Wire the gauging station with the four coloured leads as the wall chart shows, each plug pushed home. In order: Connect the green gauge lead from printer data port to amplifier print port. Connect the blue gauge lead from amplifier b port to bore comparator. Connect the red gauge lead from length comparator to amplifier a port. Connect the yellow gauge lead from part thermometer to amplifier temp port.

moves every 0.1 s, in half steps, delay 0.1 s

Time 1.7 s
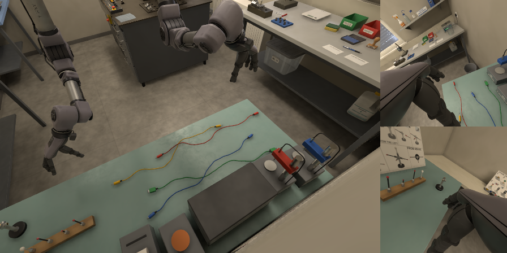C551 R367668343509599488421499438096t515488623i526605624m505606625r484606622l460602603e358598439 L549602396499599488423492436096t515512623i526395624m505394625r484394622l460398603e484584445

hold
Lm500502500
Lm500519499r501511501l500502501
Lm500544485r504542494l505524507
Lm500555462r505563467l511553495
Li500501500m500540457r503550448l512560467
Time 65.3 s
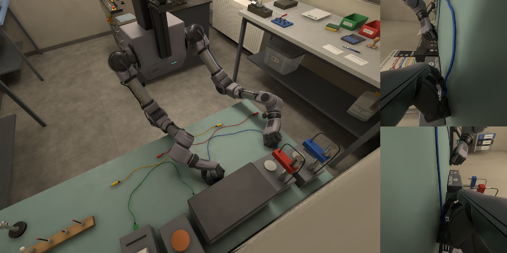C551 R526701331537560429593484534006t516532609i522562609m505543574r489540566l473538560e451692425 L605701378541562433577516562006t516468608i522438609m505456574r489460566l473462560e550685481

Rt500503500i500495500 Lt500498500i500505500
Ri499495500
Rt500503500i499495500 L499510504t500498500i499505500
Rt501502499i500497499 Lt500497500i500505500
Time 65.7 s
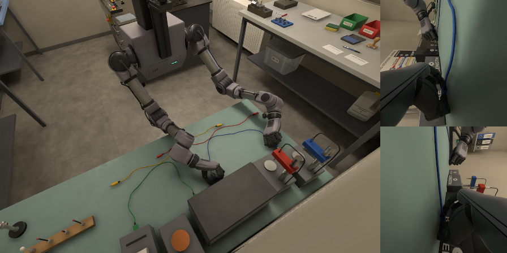C551 R526701331536561429593483534002t515534609i522559609m505543574r489540566l473538560e451692425 L605701377541562433577516562002t515466608i522441609m505456574r489460566l473462560e550685481

R494510501t501510494i499490494m500500498r500500498l500500498 L499508504t501494497i500507497m500500499r500500499l500500499
Rt503518489i499483488m500500497r500500497 L499510504t502486492i499513492m500500497r500500497l500500497
Rt503520488i498481487m500500497l500500497 L499508504t504480487i499519486
R496498502i498479487m500500497r500500497 L499498504502502501500t504481488m500500497r500500497l500500498
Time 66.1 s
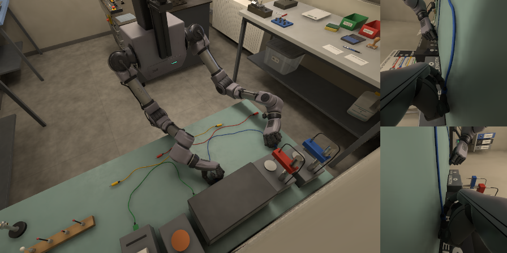C551 R526701331536561429593484534000t514536607i522558609m505544571r489540563l473538557e451692424 L605701377541562433577516562000t515464607i522442609m505456572r489460563l473462557e550685480

R496484502499496502500m500500497r500500497l500500498 L499484504502506501500t504480488i498520486m500500497r500500497l500500498
R501462506500492500500i498479486m500500497l500500498 L501460498500510500500t504481490i498519488m500500497l500500498
R507444505500492500500t506516491i499483488m500500497r500501497l500500498 L504444491500512500500t504486493i499515491m500500497r500500497l500500498
R510438510500490500500t506511494i499487491m500500497l500500498 L509438484500514500500t504491496i499511494m500500497l500499498
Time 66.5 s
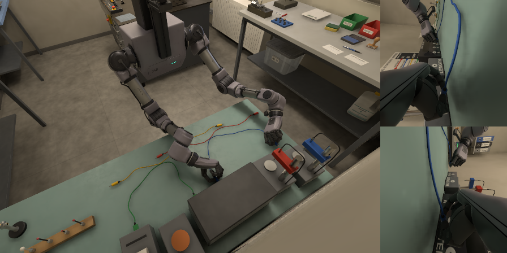C551 R526694332539561431591484537000t512536607i522557610m505544567r488541560l473538555e452690422 L604694377536563431581516557000t513464608i522442610m505456568r489460560l473462555e553681479

R513446516500490500500t505508496i499490493m500500497r500501497l500501498 L508444481500514500500t504492496i499510494m500500497r500499497l500499498
R512460518500492500500m500500497l500501498 L506460485500512500500m500500497r500499497l500499498
R510476514500494500500r500501498l500501498 L504476488500508500500m500500497l500499498
R506488509m500501498 L502488494500506500500
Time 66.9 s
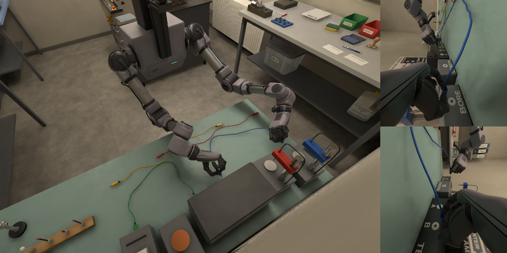C551 R529684336543561433589484543000t515535608i522557610m505544564r488542557l473539552e455688422 L606684373530562428585516550000t515464608i522442610m505456564r488459557l473461552e558673473

Lm500499498r500498499l500499499
Rl500501499
hold
hold
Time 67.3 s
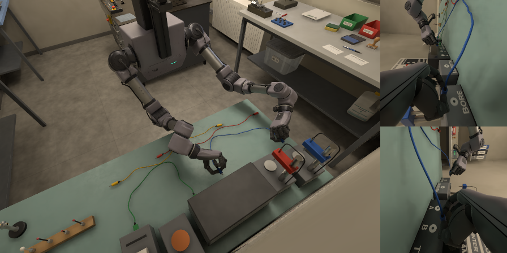C551 R529684336543561433589484543001t515535608i522557610m505545563r488543556l472540551e455688422 L606684373529562428586516549001t515464608i522442610m505455562r488457556l472460551e558672473

R500506497502500501500 L502508497500498500500
R502514494 L503516495502496501500
R504524491503502502500 L503526492
R504530491503504502500 L504530491502496501500
R507528490502504501500 L506528487503496500500
